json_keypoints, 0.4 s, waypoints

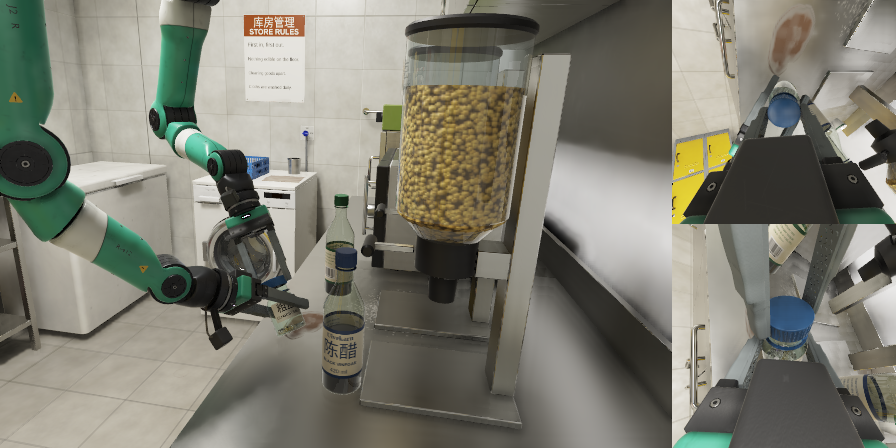R 231 57 62, 59 66 -46, 77 -28 58, 55. L 194 64 113, 48 -34 -81, 87 33 38, 46. Base. Camera 431 -634 431, -16 95 -27, 98 18 3
{"right": {"points": [159.8, -22.1, 117.6, 202.2, 67.6, 40.3, 259.9, 46.2, 83.8]}, "left": {"points": [136.3, 105.0, 210.4, 222.6, 74.8, 125.9, 165.7, 53.4, 101.0]}, "base": [0.0, 0.0, 0.000]}

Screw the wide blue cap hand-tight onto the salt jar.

{"right": {"points": [159.7, -22.0, 117.8, 205.9, 66.3, 43.4, 255.9, 47.8, 81.1]}, "left": {"points": [138.4, 103.8, 207.8, 220.3, 72.1, 121.4, 172.0, 53.9, 100.3]}, "base": [0.1, 0.2, 0.000]}
